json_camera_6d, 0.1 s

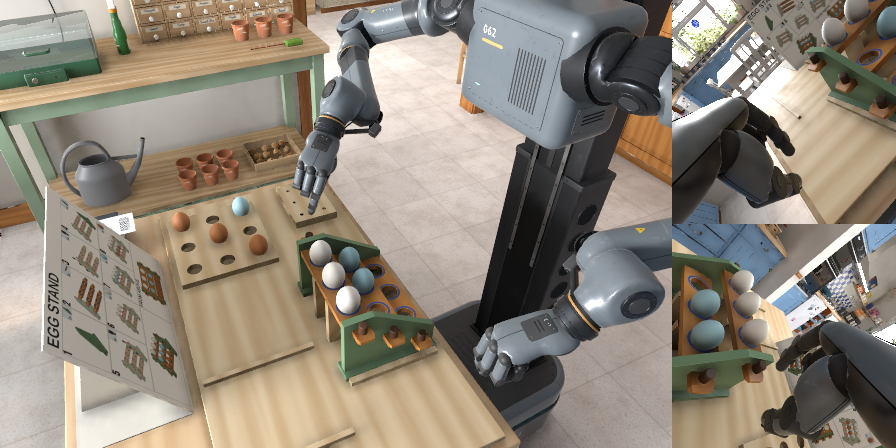R -48 -50 1038, -26 85 47, -25 41 -88, 30, tips 17 14 124, 26 77 125, 6 44 75, -13 40 67. L 245 222 759, -11 78 61, 98 0 18, 10, tips 17 -27 123, 25 -64 125, 6 -44 75, -13 -40 66. Base. Camera 812, -2 -77 -63
{"right": {"position": [-0.048, -0.050, 1.038], "rotation": [0.933, 0.343, -0.108, -0.252, 0.410, -0.877], "gripper": 0.030, "thumb": [0.017, 0.014, 0.124], "index": [0.026, 0.077, 0.125], "middle": [0.006, 0.044, 0.075], "ring": [-0.013, 0.040, 0.067]}, "left": {"position": [0.245, 0.222, 0.759], "rotation": [-0.138, -0.620, 0.772, 0.984, -0.001, 0.176], "gripper": 0.010, "thumb": [0.017, -0.027, 0.123], "index": [0.025, -0.064, 0.125], "middle": [0.006, -0.044, 0.075], "ring": [-0.013, -0.040, 0.066]}, "base": [0.000, 0.000, 0.000]}

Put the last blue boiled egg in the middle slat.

{"right": {"position": [-0.083, -0.076, 1.071], "rotation": [0.929, 0.332, -0.161, -0.289, 0.386, -0.876], "gripper": 0.030, "thumb": [0.017, 0.014, 0.124], "index": [0.026, 0.077, 0.125], "middle": [0.006, 0.044, 0.074], "ring": [-0.013, 0.040, 0.066]}, "left": {"position": [0.245, 0.222, 0.759], "rotation": [-0.138, -0.620, 0.773, 0.984, -0.001, 0.176], "gripper": 0.010, "thumb": [0.018, -0.027, 0.123], "index": [0.025, -0.065, 0.125], "middle": [0.006, -0.044, 0.075], "ring": [-0.013, -0.040, 0.067]}, "base": [0.000, 0.000, 0.000]}
